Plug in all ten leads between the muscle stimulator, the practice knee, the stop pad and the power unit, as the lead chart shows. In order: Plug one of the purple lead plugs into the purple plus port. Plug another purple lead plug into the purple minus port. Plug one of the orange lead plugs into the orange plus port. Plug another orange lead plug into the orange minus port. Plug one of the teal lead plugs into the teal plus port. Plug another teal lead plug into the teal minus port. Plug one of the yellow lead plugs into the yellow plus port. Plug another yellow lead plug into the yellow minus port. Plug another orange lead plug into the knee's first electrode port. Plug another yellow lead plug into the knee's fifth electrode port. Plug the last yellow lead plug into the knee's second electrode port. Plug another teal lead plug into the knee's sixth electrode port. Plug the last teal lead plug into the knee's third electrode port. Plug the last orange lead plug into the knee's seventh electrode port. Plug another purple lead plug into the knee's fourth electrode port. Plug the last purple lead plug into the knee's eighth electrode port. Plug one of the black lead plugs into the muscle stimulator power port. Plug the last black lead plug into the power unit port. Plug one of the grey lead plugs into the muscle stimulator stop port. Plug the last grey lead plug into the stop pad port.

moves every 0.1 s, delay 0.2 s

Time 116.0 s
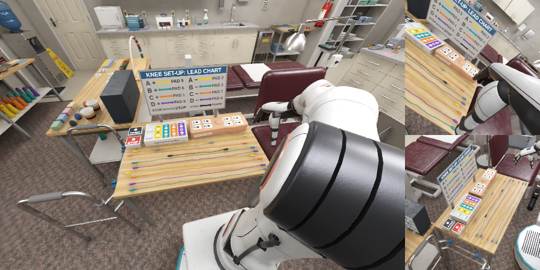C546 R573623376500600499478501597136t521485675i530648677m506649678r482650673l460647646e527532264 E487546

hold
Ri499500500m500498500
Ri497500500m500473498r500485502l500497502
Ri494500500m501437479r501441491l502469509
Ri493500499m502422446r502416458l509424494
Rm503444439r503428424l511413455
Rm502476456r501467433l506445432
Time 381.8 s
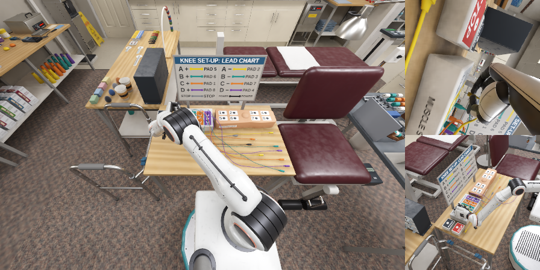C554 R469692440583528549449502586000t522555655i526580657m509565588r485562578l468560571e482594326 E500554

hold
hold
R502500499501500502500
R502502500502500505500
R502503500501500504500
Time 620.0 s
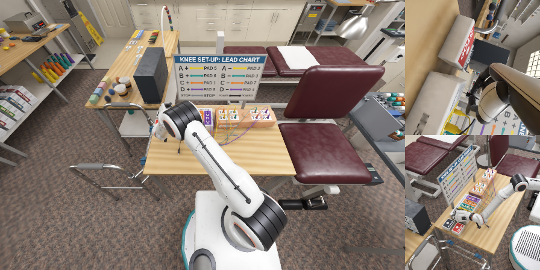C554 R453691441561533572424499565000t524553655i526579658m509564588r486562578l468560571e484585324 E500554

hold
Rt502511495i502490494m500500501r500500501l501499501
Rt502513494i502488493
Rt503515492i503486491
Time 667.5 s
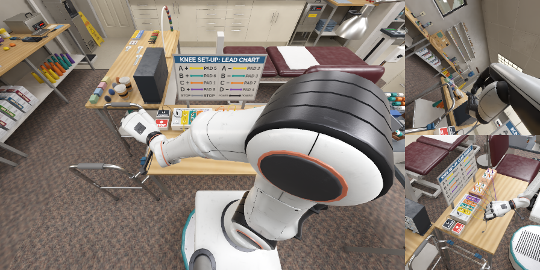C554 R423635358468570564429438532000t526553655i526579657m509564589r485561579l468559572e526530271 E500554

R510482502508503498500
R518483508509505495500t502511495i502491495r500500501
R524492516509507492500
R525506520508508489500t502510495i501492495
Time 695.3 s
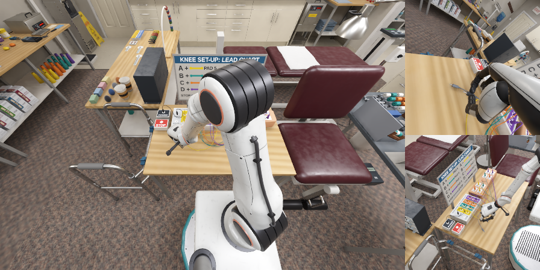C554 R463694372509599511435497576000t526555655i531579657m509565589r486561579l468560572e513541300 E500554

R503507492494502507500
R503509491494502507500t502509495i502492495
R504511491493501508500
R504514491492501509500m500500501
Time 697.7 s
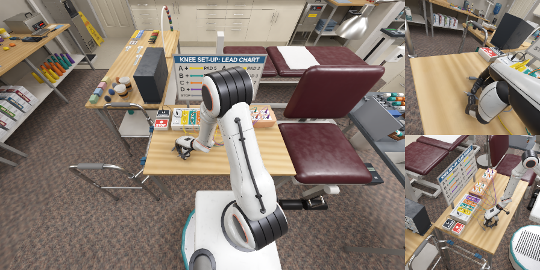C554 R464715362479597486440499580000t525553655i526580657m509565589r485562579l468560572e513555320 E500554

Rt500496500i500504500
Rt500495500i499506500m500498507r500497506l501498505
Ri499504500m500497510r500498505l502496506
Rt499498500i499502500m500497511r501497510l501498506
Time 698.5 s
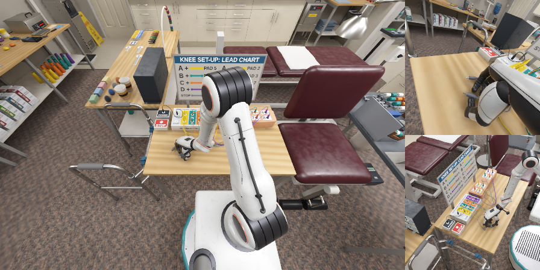C554 R464715362480597486440499580006t524547655i525587657m509561602r486558589l469557578e513556321 E500554

R501483498r500500503l501500502
R500488499m500501502r500499502l501500502
Rr500499502l501500502
Rl500500502
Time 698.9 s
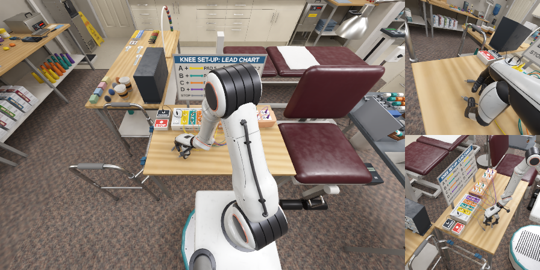C554 R464708362479597486440499580006t524547655i525587657m509561604r486558592l469556581e515551316 E500554

Rl500500502
hold
Rl501499501
Rl501499501
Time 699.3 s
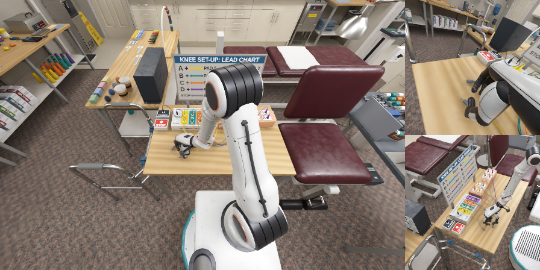C554 R464708362480597486440499580006t524547655i525586657m509562605r486557594l469556583e515550315 E500554

R501499499
hold
hold
hold
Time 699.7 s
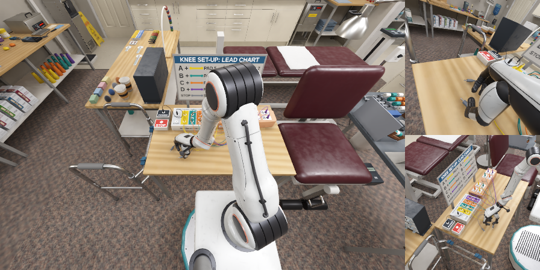C554 R464708362480597486440499580006t524547655i525586657m509562605r486557594l470555584e515550315 E500554

hold
hold
hold
hold
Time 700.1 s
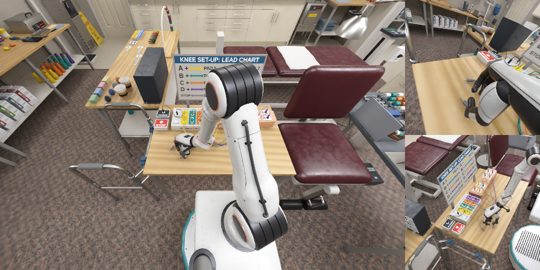C554 R464708362479597486440499580006t524547655i525586657m509562605r486557594l470555585e515550315 E500554

hold
hold
hold
hold
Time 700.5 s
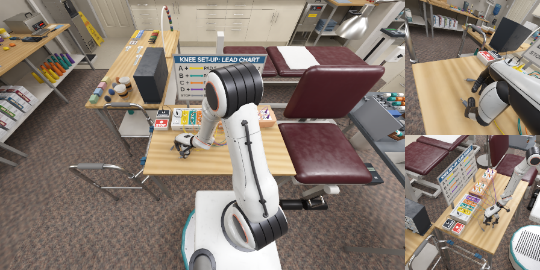C554 R464708362480597486440499580006t524547655i525586657m509562605r486557594l470555585e515550315 E500554

R502491499499502501500t500501499i500498499
R503484499498505503500t501505498i501495498m500500498r500500498l500500498
R509482497498509505500t500502499i500498499m499500500r500500499l501500500
R515486494497512506500t501505498i501496498m500500498r500500497l500500498
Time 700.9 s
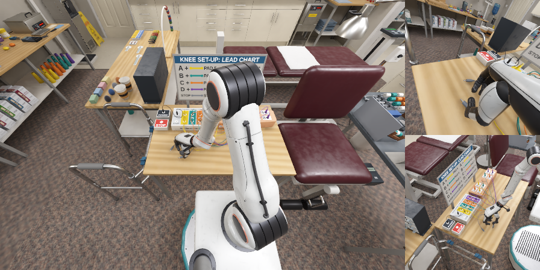C554 R464705362478596485442499582005t524547654i525586656m509562605r486557594l470555584e516549314 E500554

R521492492496514507500t500499501i500501501m500500502r500500501l500500501
R523498491496514507500t500501500i500499500m500500501r500500501
R522505492497513507500t499498502i499502502
R517511494497511506500
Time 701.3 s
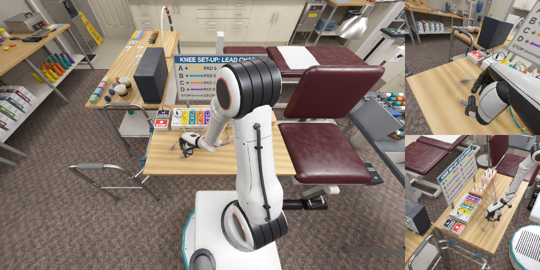C554 R469701361468594486456499590000t525551653i526582655m509562604r486557592l470555583e520545310 E500554

R510515496497509504500m500500501
R504515498498506503500
R501509499
hold
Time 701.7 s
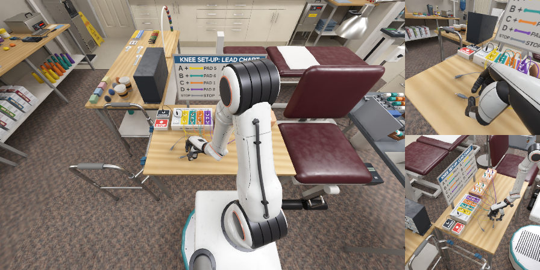C554 R476705358457589488473500596002t524550655i525584657m509562605r486557594l469555584e523548315 E500554

hold
hold
hold
R492505500
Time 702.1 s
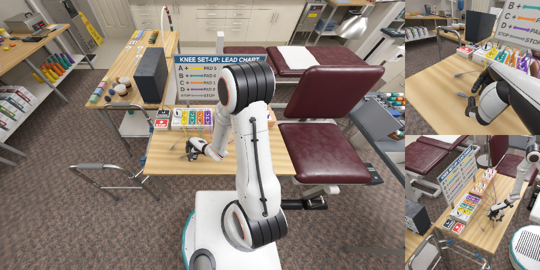C554 R476707358456589488474500597002t524549655i525585657m509561606r486557594l469555584e522550318 E500554

R483512500
R479517500
R481517500
R489515499
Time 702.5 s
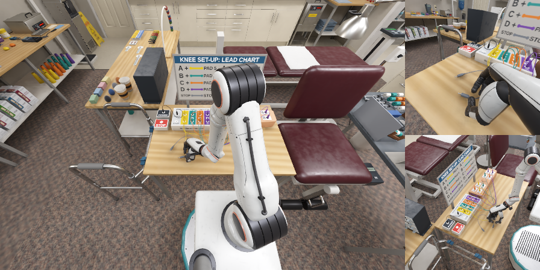C554 R471710358456589488474500597002t524549655i525585657m509561606r486557594l469555584e519552319 E500554

R497512499
R501507499
R502504499
hold
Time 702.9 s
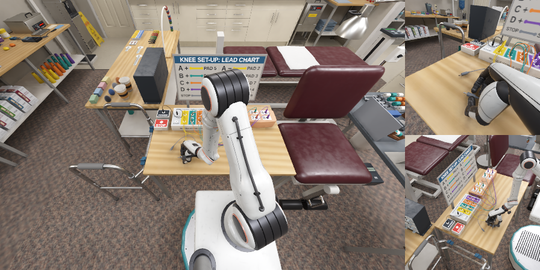C554 R466716358456589488474500597002t525550654i525584656m509561606r486557594l469555584e513558323 E500554

R501504499500500500500
Rt498502501i500498501
Rt499504501i501496501
hold
Ri501495500
Rt499500500i500499500m500500499
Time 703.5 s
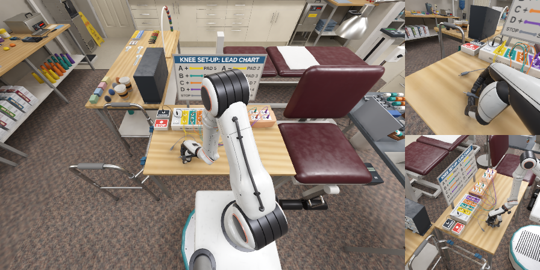C554 R466716359456589488474500597000t526551654i526581657m509561606r486557594l469555584e512558323 E500554

Rt499502498i500498498m500500496r500501497l501501497
Rm500499495r500500496l501501496
Rt499503499i500497499m500500495r500500496
Rt499503500m500500495r500500496l501501497
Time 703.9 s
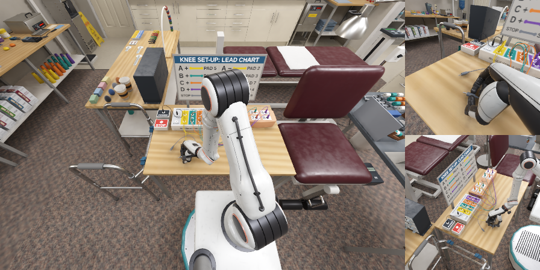C554 R466716359456589488474500597000t526551653i526580656m509562603r486557592l470556583e513558323 E500554

Rm500500495r500500496l501501497
hold
R501502499t499505499i500496499m500500496r500501496l500501497
R501496499t500511496i502491495m500501497
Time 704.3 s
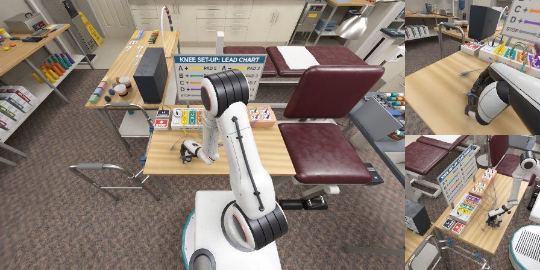C554 R466716359456589489474500597000t526551653i526580656m509561597r486557587l470557578e512559324 E500554

R501488499500500500500t501517492i503485491l500501498
R500477500502499498500m500501497r499501497l500501497
R500468501503498495500t501514494i502487494m500501497r499501497
R498466504506497491500t502515493i503485493m500501497r500501497l500501497
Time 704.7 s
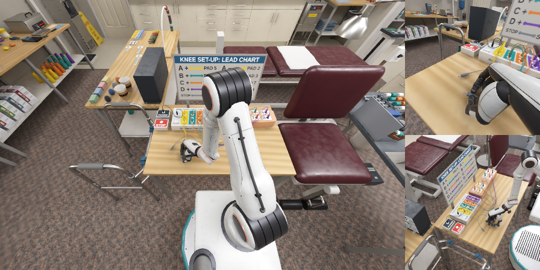C554 R467713358457590489474500597000t525553653i526579655m509562593r486558584l470559576e513556321 E500554

R497468506508496488500t502517491i503484491m500501498r500502498
R496473506508496487500t502518491i503483490r500502498
R496477506508496487500t503520490i503482490
R496481507507497489500
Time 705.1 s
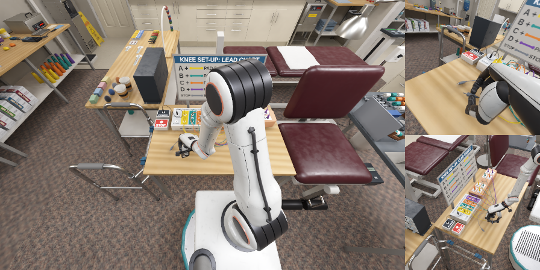C554 R466699361471595496469494595000t525553654i526578656m509563590r486560580l469560572e515544307 E500554

R496484508506497490500t503518491i502483491m500501499r499501499
R496485509506497490500t502515492i502486492
R497487508506497491500t503517491i503484491
R497489508505497492500t503519490i504483490
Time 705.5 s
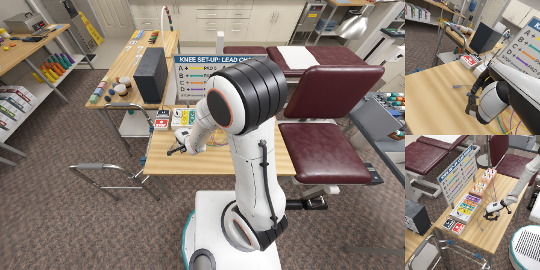C554 R465692365487599505463490592000t525553655i526578657m509564589r486561579l469560572e516539297 E500554

R496489510506497491500t502515492i502486492
R495489511506497491500t502511495i502490495m500500499r500501499l500500499
R496490511506497491500t502510495i502491495
R495491513507497490500t502509496i502492496
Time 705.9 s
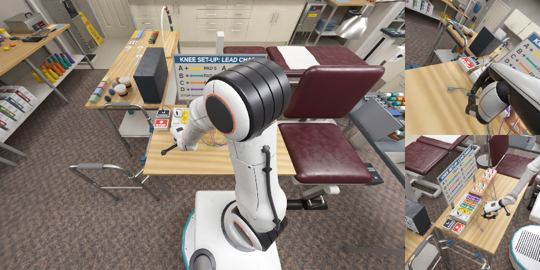C554 R464688369498599512458488590000t525553655i526578657m509565589r485561579l469560572e515538293 E500554

R494491515508497489500m500500501l501500501
R493491518508496487500t502510495i502491495
R493491520509496486500i501492495
R492492522510495485500t502511494i501490494
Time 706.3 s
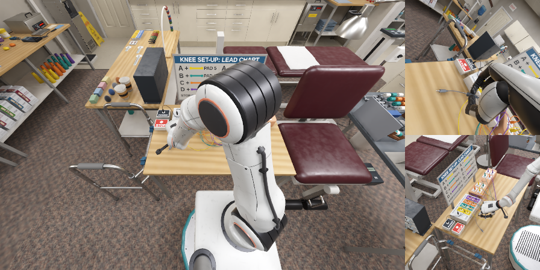C554 R462684376512597522453486587000t525553655i527579657m509565588r485562579l468560571e512538292 E500554

R492493522510495485500t502513493i501488493
R491495522510496485500t502515492i502486492
R491496522510496485500t502517491i503485491
R491497523511495485500t503519490i504483490
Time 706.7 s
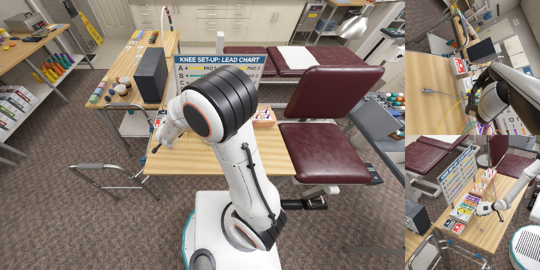C554 R459680388533586538443487581000t525553654i526578656m509565589r485562579l469560572e506542295 E500554

R492498524511495485500t503520489
R492500523510495485500
R492500523510495485500
R492501523511495486500
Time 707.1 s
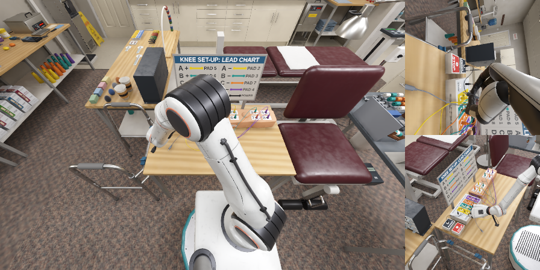C554 R456678399548570552435489575000t525553654i526578656m509565589r485562579l469560572e497549300 E500554

R492502524511494486500
R493505525511494485500
R494507526510495486500
R498512526508496490500
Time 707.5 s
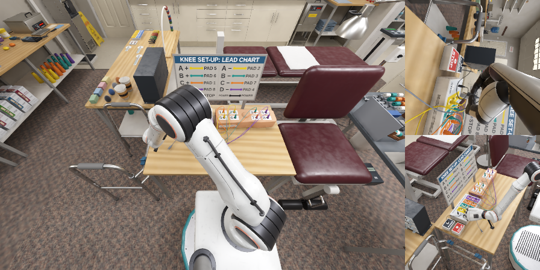C554 R453678411558549565427495569000t525553654i526579656m509565589r485562579l469560572e489558306 E500554

R502515524506497493500
R505515518
R506511510
R504505504
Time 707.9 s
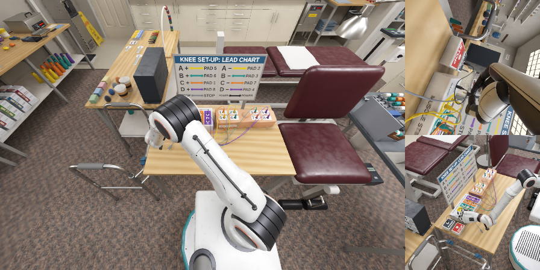C554 R452683422562534571424500566000t525553654i526579656m509565589r485562579l469560572e483571313 E500554

Rt503518490i503484491
R501499499500499500500t503514493i503488494m500500499l500500499
Rt502509495i501492496r500501499
Rr500500499
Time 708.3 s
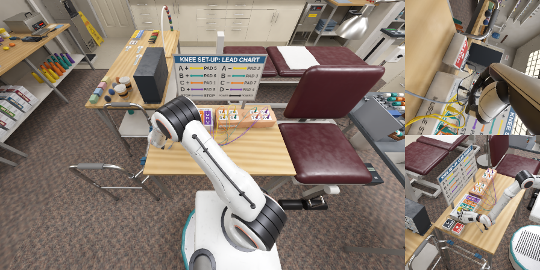C554 R453685424561534572424499565000t525553654i526579656m509565589r485562579l469560572e483574316 E500554

Rl501500501
Rm500500501
hold
hold
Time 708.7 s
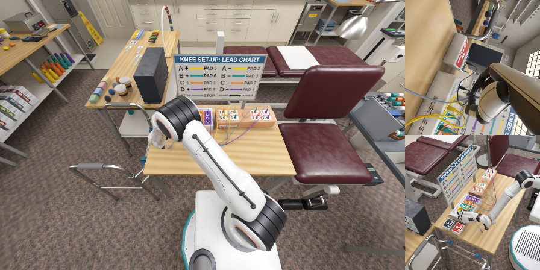C554 R453686424561534572424499564000t526553654i526579657m509565588r486562578l468560571e483574316 E500554

R502504499500500502500
R503509499500500504500
R503510499500500504500t502511495i502491496r500500501
R501508499500500503500
R501507499t502509495i502492496
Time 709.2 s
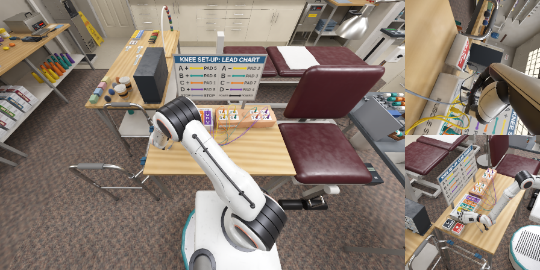C554 R454688424560536572424497565000t526553654i526579657m509565589r486562578l468560572e483575317 E500554

R501506499i501492496
R501506499
R501506499
R501503499
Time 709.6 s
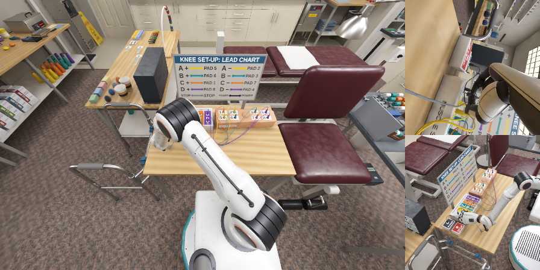C554 R454692424559537572424495565000t526553654i526579657m509565589r486562579l468560572e483577318 E500554

hold
Rt502512495i502490495
Rt502514494i502488494
Rt502515492i503487492
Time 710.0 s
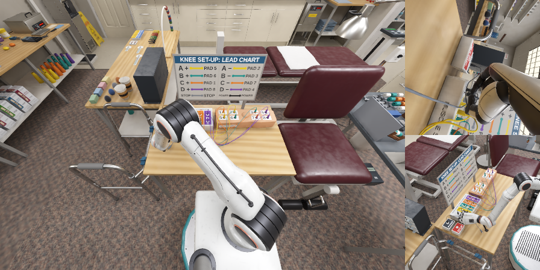C554 R454693424559537572424495565000t526553654i526579657m509565589r486562579l468560572e482578318 E500554

Rt502517491i503485491
Rt503519490i504483490
Rt503520489i504482489
hold
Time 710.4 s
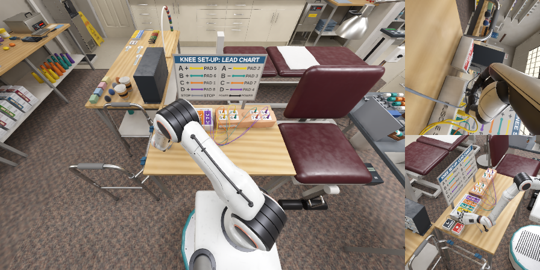C554 R454693424559537572424495565000t525554654i526579657m509565589r486562579l468560572e482578318 E500554

R501500498
hold
R501501499
R502502500
R502502499
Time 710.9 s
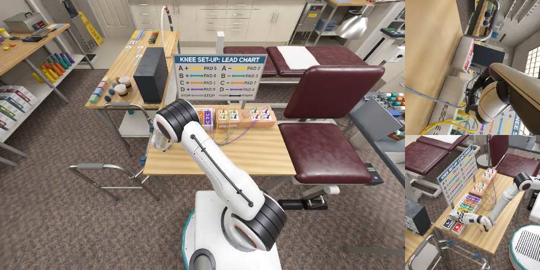C554 R454693424559537572424495565000t525554654i526579657m509565589r486562579l468560572e482578318 E500554

R501502498
R501503498
hold
hold
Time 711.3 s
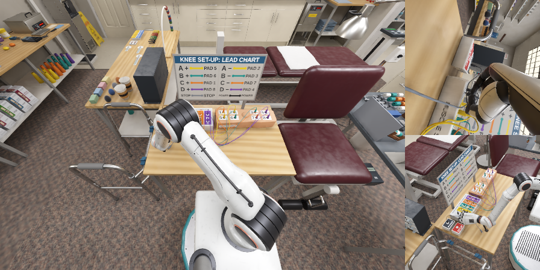C554 R454694424559537572424495565000t525554654i526579657m509565589r486562579l468560572e482579319 E500554

hold
hold
hold
hold
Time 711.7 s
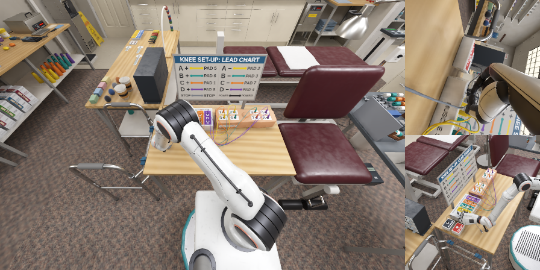C554 R454694424559537572424495565000t525554654i526579657m509565589r486562579l468560572e482579319 E500554

Rt502510495i502490495
Rt499500500i500499500
Rt500499500i500501500
Rt500498500i500502500
Rt501498500i500502500
Rt501497500i500502500
Rt500496500i499505499m500498506r500497504l501497503
